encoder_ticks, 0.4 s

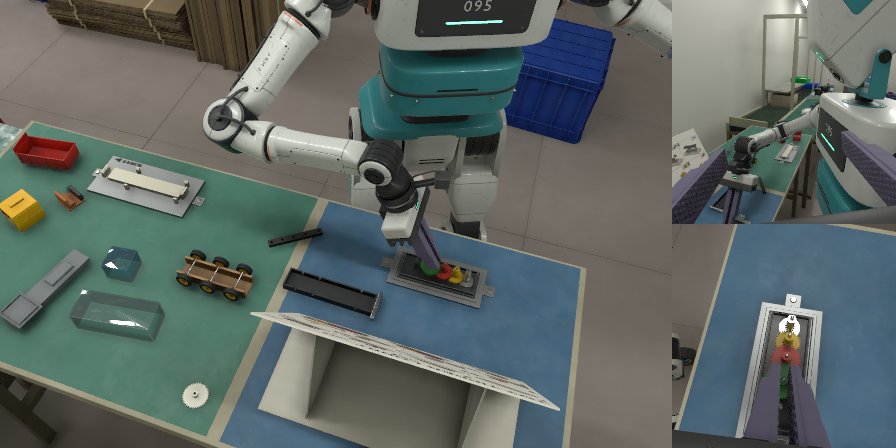R joints 44 43 -59 117 -118 73 -5, 420 -75 53, 17 42 -89, 92 -38 0, 9. L joints 26 56 24 110 -29 94 -22, 288 245 482, -10 -99 -9, -98 8 20, 128. Torso joints 379. Camera 1033 -309 982, -61 5 -79, 7 100 1
2547,2536,1374,3385,703,2884,1989,9,2345,2687,2321,3295,1719,3117,1795,128,379

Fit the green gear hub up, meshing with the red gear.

2548,2533,1372,3383,700,2888,1991,30,2345,2687,2321,3295,1719,3117,1795,128,379
